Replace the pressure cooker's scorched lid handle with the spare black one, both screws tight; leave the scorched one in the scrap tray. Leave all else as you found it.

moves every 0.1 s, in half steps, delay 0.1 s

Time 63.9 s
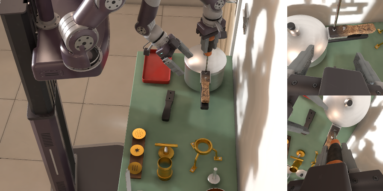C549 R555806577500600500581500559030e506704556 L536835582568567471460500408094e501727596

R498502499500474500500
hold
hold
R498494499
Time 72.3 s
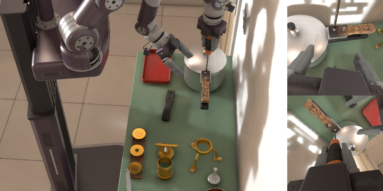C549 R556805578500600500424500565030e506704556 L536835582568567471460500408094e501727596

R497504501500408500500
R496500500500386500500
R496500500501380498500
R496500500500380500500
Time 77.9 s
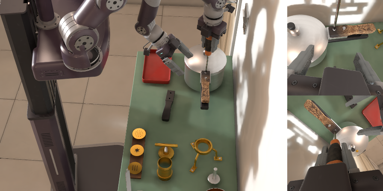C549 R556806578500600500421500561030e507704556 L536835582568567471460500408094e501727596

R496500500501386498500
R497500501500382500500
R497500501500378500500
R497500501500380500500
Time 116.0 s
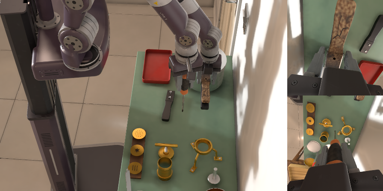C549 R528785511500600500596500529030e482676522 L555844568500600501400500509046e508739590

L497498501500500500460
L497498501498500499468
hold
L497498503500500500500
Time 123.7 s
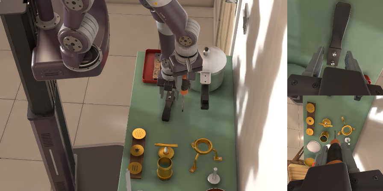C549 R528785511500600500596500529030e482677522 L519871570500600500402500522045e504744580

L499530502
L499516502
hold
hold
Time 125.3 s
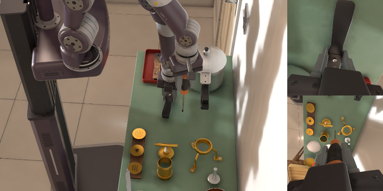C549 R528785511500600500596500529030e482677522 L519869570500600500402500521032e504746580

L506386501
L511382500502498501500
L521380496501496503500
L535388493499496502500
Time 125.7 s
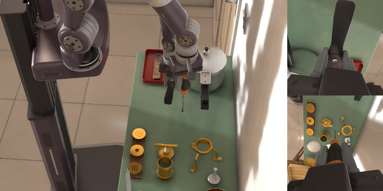C549 R528785511500600500596500529030e482677522 L522846570501600500402500520032e503724582

L562410487500494500500
L588436483500490500500
L606470480500488500500
L612498478500490500500
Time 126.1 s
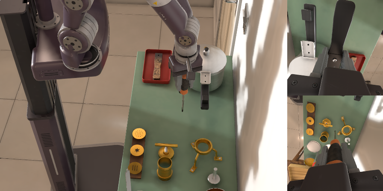C549 R528785511500600500596500529030e482677522 L537829567500600500401500514032e502713586

L590530482498492499500
L562550487499494497500
L528550495
L506536501
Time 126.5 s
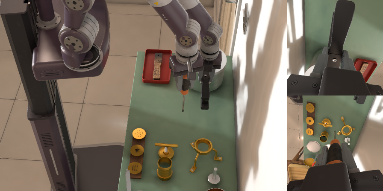C549 R528785511500600500596500529030e481677522 L554837563499600501400499509032e507731587

L497518501
hold
hold
hold
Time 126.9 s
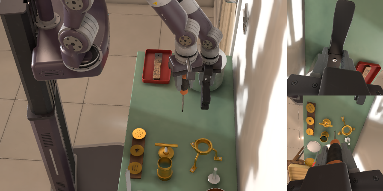C549 R528785511500600500596500529030e481677522 L554840563500600501400500509032e508737587

hold
hold
L496496505
hold
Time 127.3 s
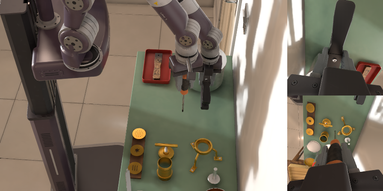C549 R528785511500600500596500529030e481677522 L554841563500600501400500509032e508737587

hold
hold
L500502511
L502506520
L501508522
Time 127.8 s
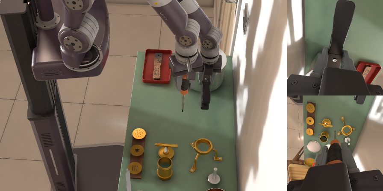C549 R528785511500600500596500529030e481677522 L554841564500600501400500509032e508736588

L500508515
L498510510
L498510504
hold
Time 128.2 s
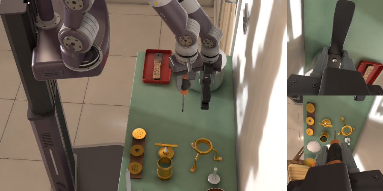C549 R528785511500600500596500529030e481677522 L555843567500600501400500509032e509737589

L497508503
hold
hold
L497500503
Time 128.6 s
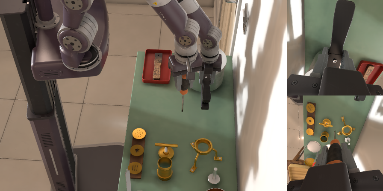C549 R528785511500600500596500529030e482677522 L555843567501600501400501509032e509738589

L496492500
L496488494
L496484485
L493488480
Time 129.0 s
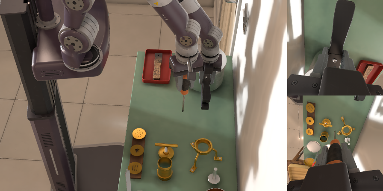C549 R528785511500600500596500529030e482677522 L555842567500600501400500509032e509737589

L494492482498500499500
L495496491
hold
L499498502
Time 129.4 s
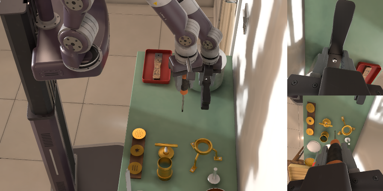C549 R528785511500600500596500529030e481677522 L554841563500600500400500509032e508737587

hold
hold
L497498512
L497498523
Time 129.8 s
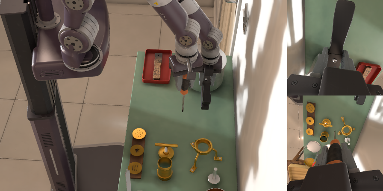C549 R528785511500600500596500529030e481677522 L554841563500600500400500509032e508737587

L499502523
L498504519
L497504512
hold
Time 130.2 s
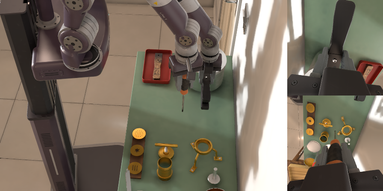C549 R528785511500600500596500529030e481677522 L554842567500600500400500509032e509736589

hold
L497504501
L497508501
hold
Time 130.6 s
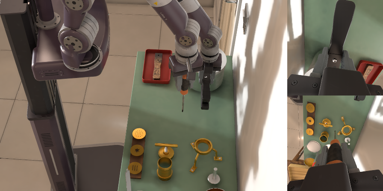C549 R528785511500600500596500529030e481677522 L554843567500600500400500509032e509737589

L499500502
hold
hold
L497498503
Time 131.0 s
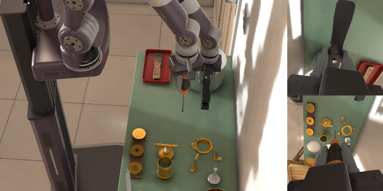C549 R528785511500600500596500529030e481677522 L555844567500600500400500509032e509738589

L498500504
L498500504
L497500503500500500518
hold
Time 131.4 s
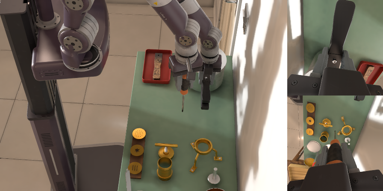C549 R528785511500600500596500529030e481677522 L555844567500600500400500509032e509738589

hold
hold
hold
hold
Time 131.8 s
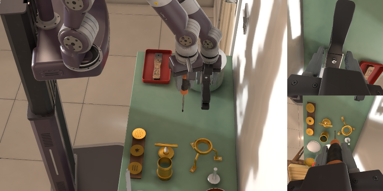C549 R528785511500600500596500529030e482677522 L555844568500600500400500509050e509738589

L497470503499496497500
L493446506495488491511
L486440512487466479500
L476450520478444469520
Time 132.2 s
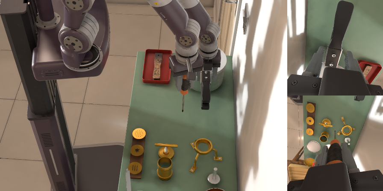C549 R528785511500600500596500529030e482677522 L554838568505600498400505502060e508731590

L464466528471434466500
R499498506 L457480534467432466509
R508502527 L453490539461432468500
R521506552 L452496536456436470509
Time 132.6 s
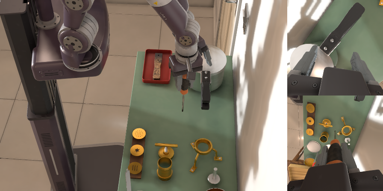C549 R528785512500600500596500529030e482677522 L547831574534593485415523453079e505713593

R535512580500502500500 L455502533451440472500
R545516599501504498500 L462508532449444472505
R547518609501506498500 L472516525456456477500
R547518614503506499500 L480520517464468482500
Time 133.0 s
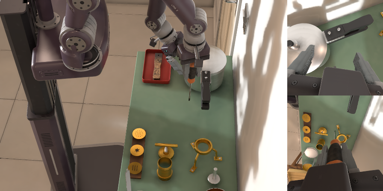C549 R536788529500600499596500527030e488680528 L538832580559577475448512416093e506716594

R547518614503508499500 L488518508472480488500
R548518612503512499500 L494512504483488493500
R549518610501514498500 L497506503493496497500
R545520608501514498500
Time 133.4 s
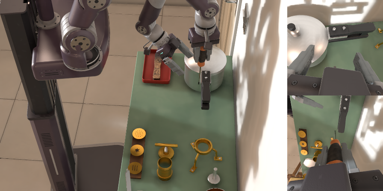C549 R547792552499600499598501520030e496687540 L536835582568568471460500408093e508727593

R538524590503512497500
R527532568503510499500
R513532536
R502528510501502498500
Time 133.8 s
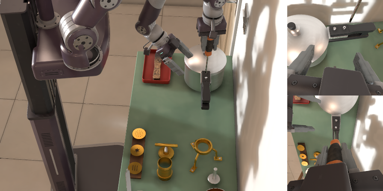C549 R554799569499600499599501512030e503696551 L536835582568567471460500408093e508728594

R498516499
L496498498
hold
hold
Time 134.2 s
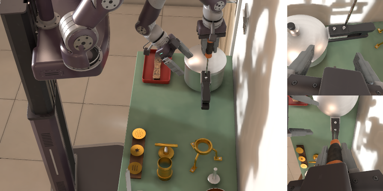C549 R554802570500600500599500512030e505699552 L536835582568567471460500408093e508728594

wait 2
R498498499 L498500499
R496498498 L499500497
R496498498
hold
